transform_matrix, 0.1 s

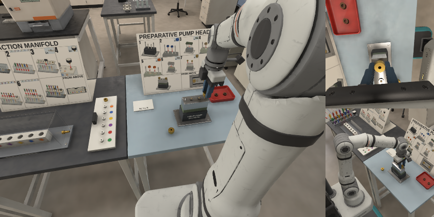R 450 -105 997, 0 -1 -100, -100 -4 0, 25. Camera 2 139 1423, 67 -9 -74, -14 -99 0
matrix: 0.037 -0.999 -0.003 0.450 -0.999 -0.037 -0.007 -0.105 0.007 0.003 -1.000 0.997; gripper: 0.025

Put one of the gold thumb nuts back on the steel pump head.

matrix: 0.037 -0.999 0.000 0.450 -0.999 -0.037 -0.008 -0.105 0.008 0.000 -1.000 0.994; gripper: 0.020
